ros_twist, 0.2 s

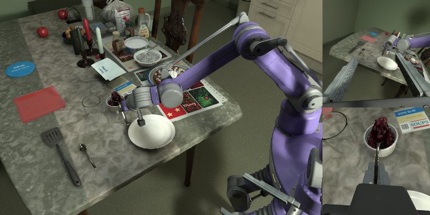R 652 -125 63, 52 -45 -72, -77 -62 -17, 8. L 227 366 314, 81 -57 -12, -49 -78 39, 80. Camera 337 696 845, 13 -74 -67, -99 -17 0

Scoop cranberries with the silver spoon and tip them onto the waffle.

right_twist: {linear: {x: 0.002, y: -0.003, z: 0.015}, angular: {x: -0.25, y: -0.17, z: 0.00}}
right_gripper: {position: 0.000}
left_twist: {linear: {x: 0.000, y: 0.000, z: 0.000}, angular: {x: 0.00, y: 0.00, z: 0.00}}
left_gripper: {position: 0.080}
